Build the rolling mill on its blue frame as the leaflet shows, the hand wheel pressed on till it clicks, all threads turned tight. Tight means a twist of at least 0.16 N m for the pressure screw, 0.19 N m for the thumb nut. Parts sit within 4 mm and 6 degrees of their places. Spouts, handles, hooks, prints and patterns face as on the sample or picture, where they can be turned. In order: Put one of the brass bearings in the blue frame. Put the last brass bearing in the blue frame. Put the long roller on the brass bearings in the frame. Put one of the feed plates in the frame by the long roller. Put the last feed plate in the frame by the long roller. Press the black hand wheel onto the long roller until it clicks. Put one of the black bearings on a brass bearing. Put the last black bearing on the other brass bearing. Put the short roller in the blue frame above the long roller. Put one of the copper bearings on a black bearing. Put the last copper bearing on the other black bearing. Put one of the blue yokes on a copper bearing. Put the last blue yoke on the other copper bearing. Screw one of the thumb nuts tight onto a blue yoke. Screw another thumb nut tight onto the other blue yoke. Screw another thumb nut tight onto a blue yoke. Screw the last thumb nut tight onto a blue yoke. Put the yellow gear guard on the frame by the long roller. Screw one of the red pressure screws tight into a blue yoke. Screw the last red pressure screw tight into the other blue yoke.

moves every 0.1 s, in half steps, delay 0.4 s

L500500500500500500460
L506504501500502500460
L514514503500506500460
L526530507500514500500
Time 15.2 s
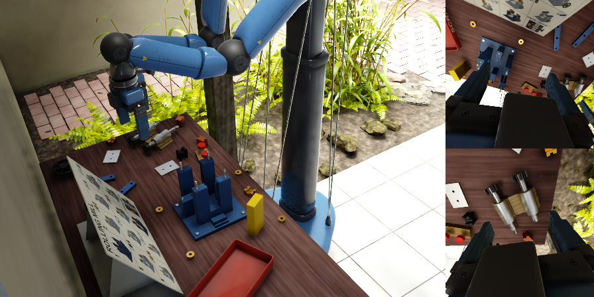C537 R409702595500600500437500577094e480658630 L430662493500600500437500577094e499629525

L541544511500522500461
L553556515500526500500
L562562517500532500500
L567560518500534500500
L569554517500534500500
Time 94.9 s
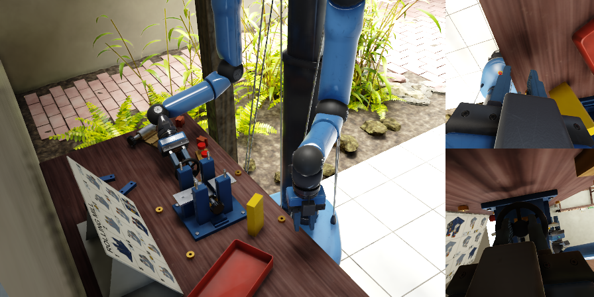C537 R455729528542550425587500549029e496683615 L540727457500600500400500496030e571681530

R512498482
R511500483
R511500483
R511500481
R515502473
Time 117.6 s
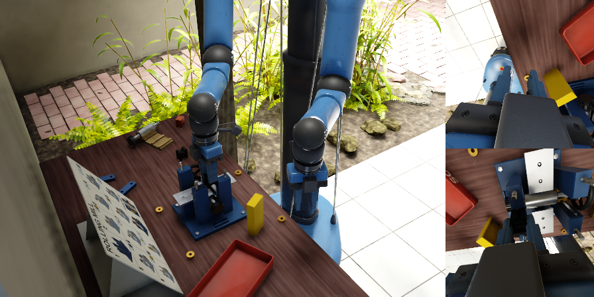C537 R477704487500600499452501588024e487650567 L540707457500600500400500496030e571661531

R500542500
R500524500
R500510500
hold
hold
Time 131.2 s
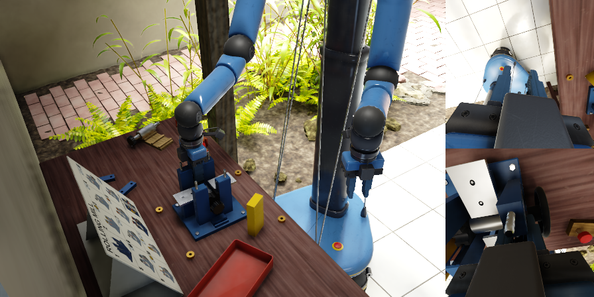C537 R465721510500600501452499587024e504647577 L576707466500600500400500496030e607661539

hold
R500486500
R500470500
R500450500
R500436500500500500524
R498438501
R497452507
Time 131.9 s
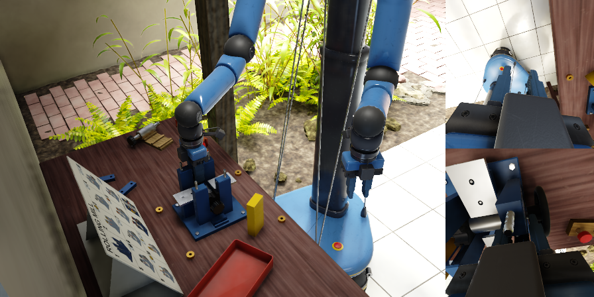C537 R465720510500600501452499587031e504647578 L576707466500600500400500496030e607661539

R487470521500498500500
R476488540500494500500
R462500562500492500500
R450504579502492499500
R446510589502490499500
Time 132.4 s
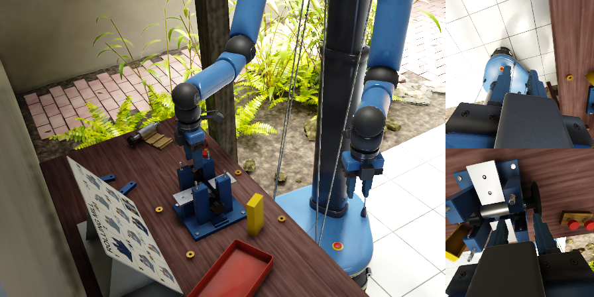C537 R465705510500600500452500587051e505648579 L576707466500600500400500496030e607661539

R446512592500490500500
R445514590500490500500
R445514590501488502500
R445512590501488502500
R445514590500490500500
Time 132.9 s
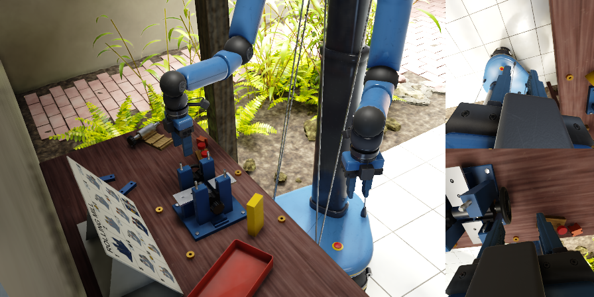C537 R454705528500600501445500584055e503653590 L576707466500600500400500496030e607661539

R445514590500490500500
R445514590501490502500
R445512590501490502500
R445512590501490502500
R445512590501490502500
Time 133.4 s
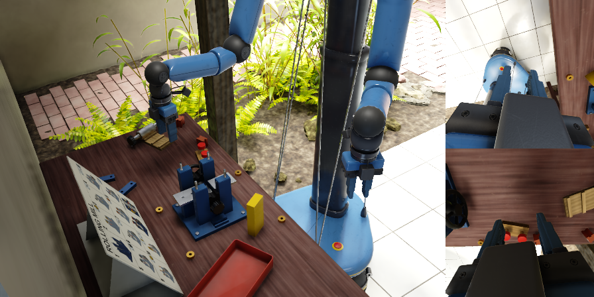C537 R439709553500600500437500577055e502656601 L576707466500600500400500496030e607661539

R445514590500490500500
R445516590502490499500
R445518587501490502500
R453526577501490502500
R460532563501492502500
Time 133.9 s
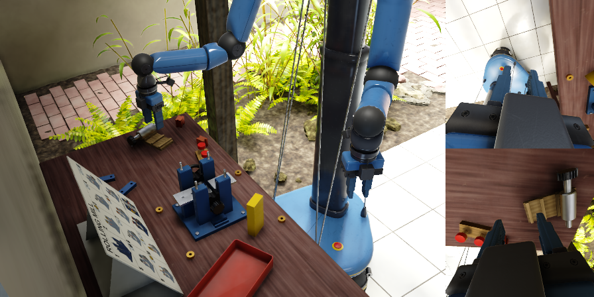C537 R423713578500600500429500571055e497656609 L576707466500600500400500496030e607661539

R475532538
R489526517
R499514506
hold
R500500500500498500500
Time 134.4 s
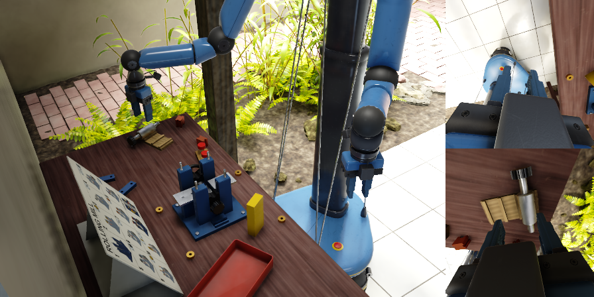C537 R410719600500600500423500564055e488653614 L576707466500600500400500496030e607661539

hold
hold
R500512500
R501526497500502500500
R501538497
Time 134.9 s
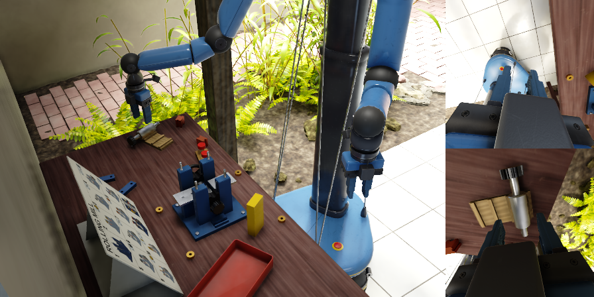C537 R409723603500600500423499563055e487652615 L576707466500600500400500496030e607661539

R499546498
R500546500
R500540500
R500532500
R500526500
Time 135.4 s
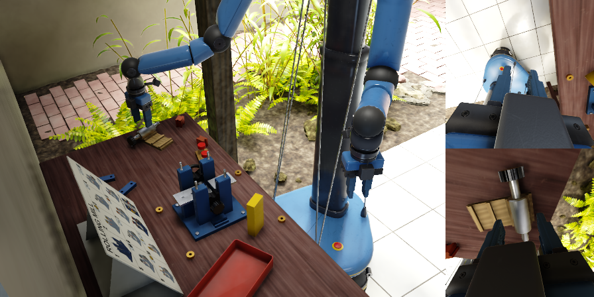C537 R409728602500600500423500564055e486651615 L576707466500600500400500496030e607661539

R500514500
hold
R500500500499500498500
R501500502499500498460
R501498502500500500460
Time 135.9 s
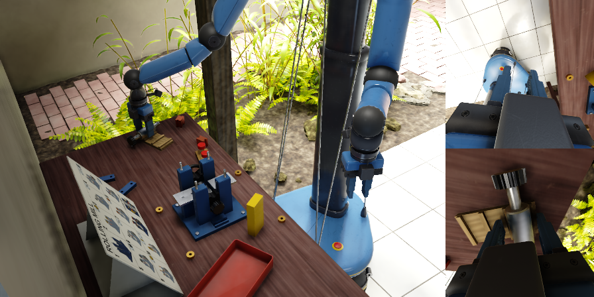C537 R408739602500600500423500564055e481649614 L576707466500600500400500496030e607661539

R500498500500500500460
R500500500500500500460
R500500500500500500461
hold
hold
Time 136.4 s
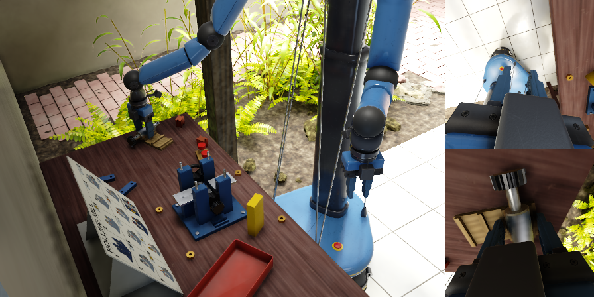C537 R408739602500600500423500564054e481648614 L576707466500600500400500496030e607661539

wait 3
R500486500
R502472499
R502458492501498502500
R511450481501494502500
R527444458498486501500
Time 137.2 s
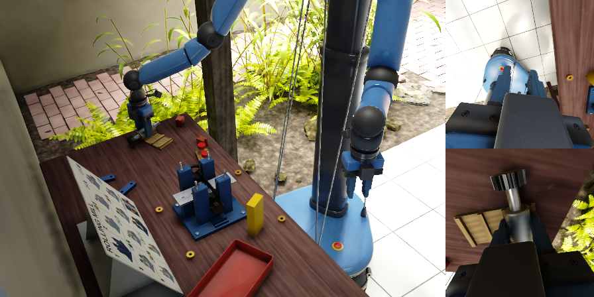C537 R408739602500600500423500564037e480648614 L576707466500600500400500496030e607661539

R539446436498478501500
R547452423500476500500
R551454415500474500500
R551454415500472500500
R551454415500472500500
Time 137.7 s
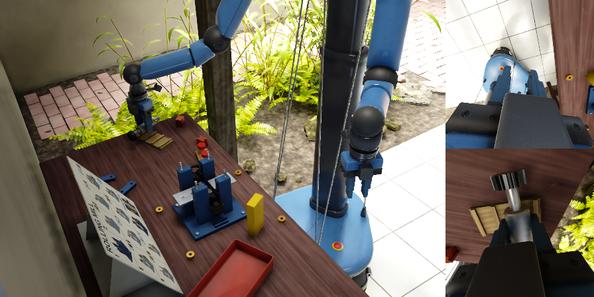C537 R411730598500600500420500559037e488652613 L576707466500600500400500496030e607661539

R551454415497472499500
R551454415497472499500
R553454414500472500500
R553454414500472500500
R551454415500472500500
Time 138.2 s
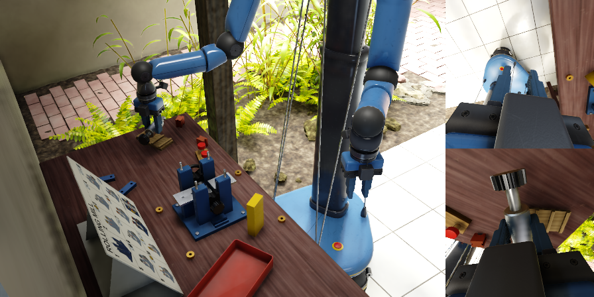C537 R425718575500600501407500537037e498656608 L576707466500600500400500496030e607661539

R551454415497472499500
R551454415497474499500
R553454414500474500500
R553454414500472500500
R553458414498472501500
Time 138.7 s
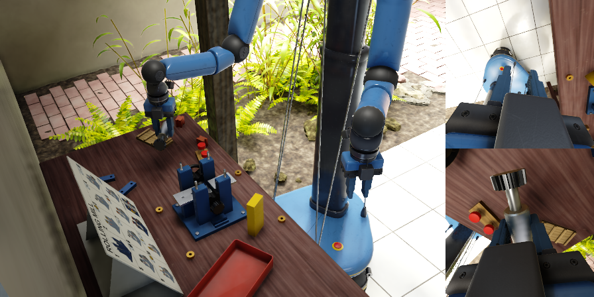C537 R439707552500600501401500511037e501656600 L576707466500600500400500496030e607661539

R554474411497472499500
R555488410499470498500
R554502411500470500500
R555512413498472501500
R550516421497474499500
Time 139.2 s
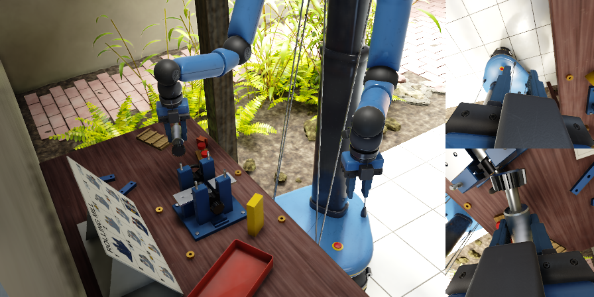C537 R453697528500600500401500485037e502652589 L576707466500600500400500496030e607661539

R542514433497478499500
R528512455500484500500
R517510474500492500500
R506504491
hold
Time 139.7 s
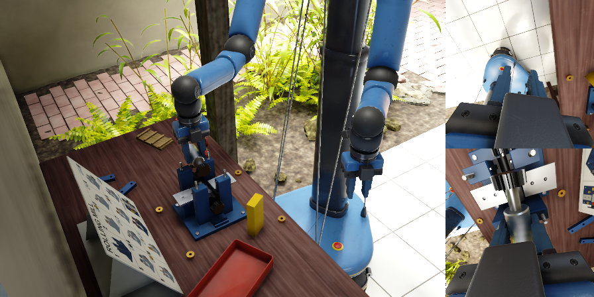C537 R467700504500600500409500459037e504645574 L576707466500600500400500496030e607661539

R499494503
hold
hold
hold
R501492502
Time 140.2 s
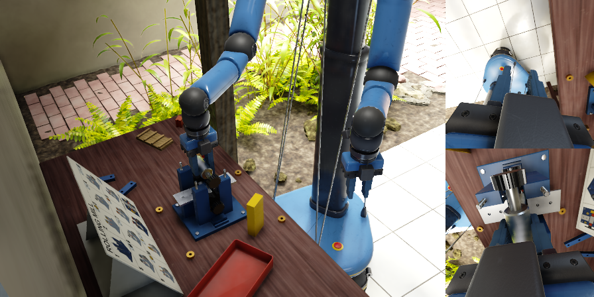C537 R471703497500600501412501452037e505642569 L576707466500600500400500496030e607661539

hold
hold
R504498502498498501500
R505506504
R505512504
R504516502
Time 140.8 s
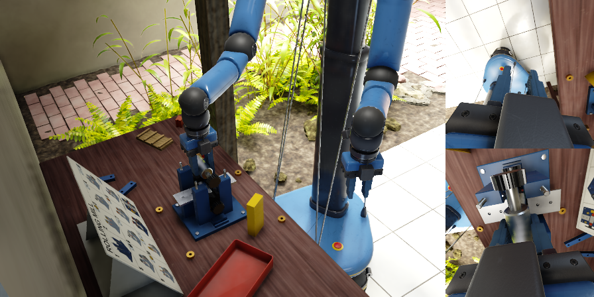C537 R471703497500600501412501452037e505642569 L576707466500600500400500496030e607661539

R501526502
R500534500
R500536500
R501536502
R501528502
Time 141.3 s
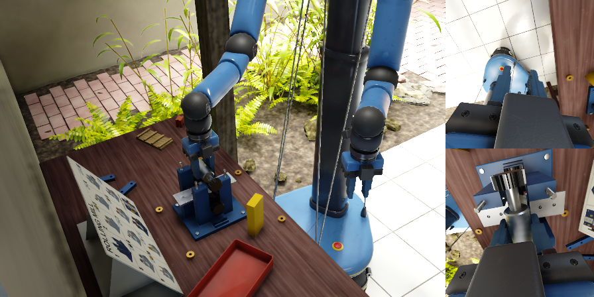C537 R472708497500600500413500452037e505643570 L576707466500600500400500496030e607661539

R501516502
hold
R501496502
hold
hold
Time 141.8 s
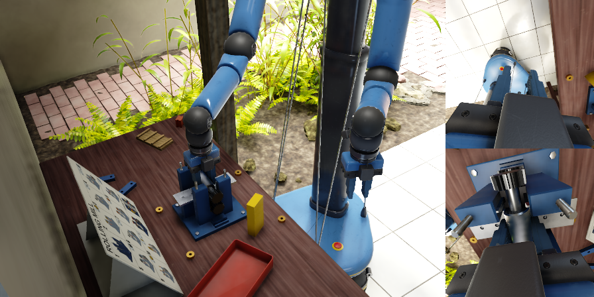C537 R472719497500600500413500452037e505641568 L576707466500600500400500496030e607661539

R503500501500500500511
hold
hold
hold
hold
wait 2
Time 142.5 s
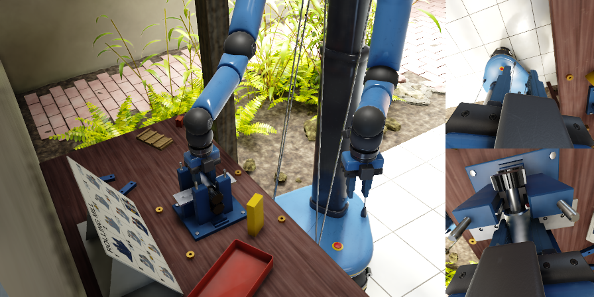C537 R472720497500600500412499452037e504640568 L576707466500600500400500496030e607661539

hold
hold
R498500501
hold
R497500499
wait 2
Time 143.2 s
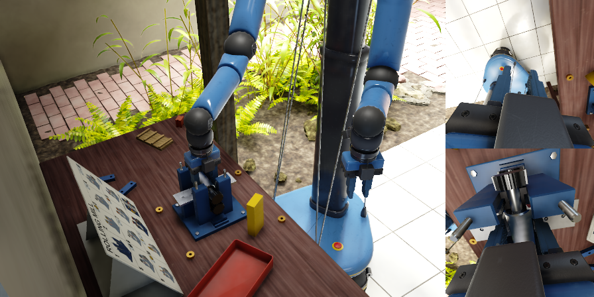C537 R472720497500600500413500452048e505641568 L576707466500600500400500496030e607661539

R501500502
R501498502
R501486502
R500472500500500500493
R501454502
R503438508
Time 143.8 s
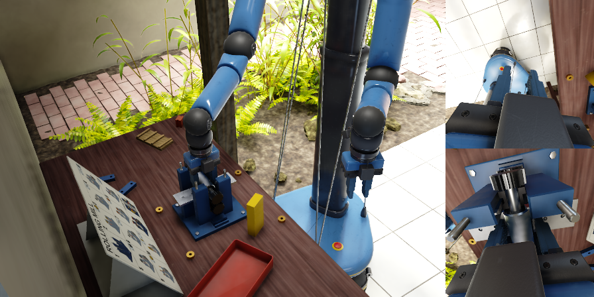C537 R472720497500600500412500452048e504640567 L576707466500600500400500496030e607661539

R509432525500496500500
R517434547500494500500
R523444571500492500500
R525456587500490500500
R517476597502488499500
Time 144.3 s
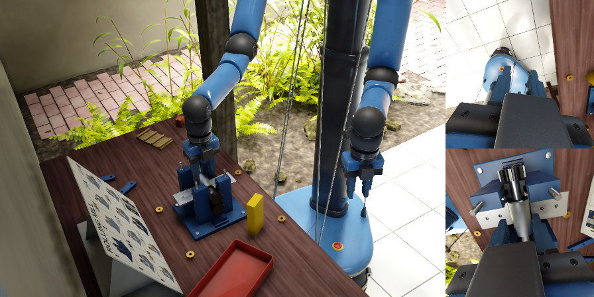C537 R472708498499600499413499451041e506643570 L576707466500600500400500496030e607661539

R507496601502488499500
R496516602502488499500
R487530600502486499500
R482538596502488499500
R479542591500488500500
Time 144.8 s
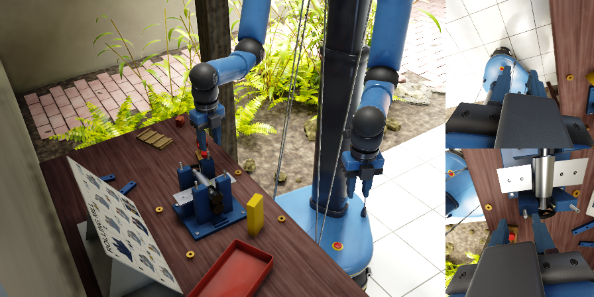C537 R477697520499600499418499443041e512655588 L577707466500600500400500496030e607661539

R478544589501488502500
R478544589501488502500
R476544590500488500500
R476544590500488500500
R478546589501490502500
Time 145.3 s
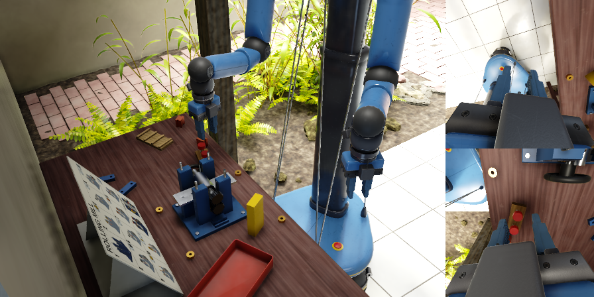C537 R473706546500600499425499434041e519661608 L576707466500600500400500496030e607661539

R480546588503490501500
R480544578503490501500
R483540564501492502500
R488532544501494502500
R494524523
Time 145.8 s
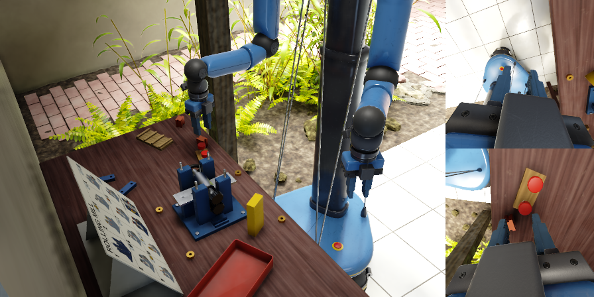C537 R467718571500600499432499426041e528663621 L576707466500600500400500496030e607661539

R497512509
R499504503500500500500
hold
hold
hold
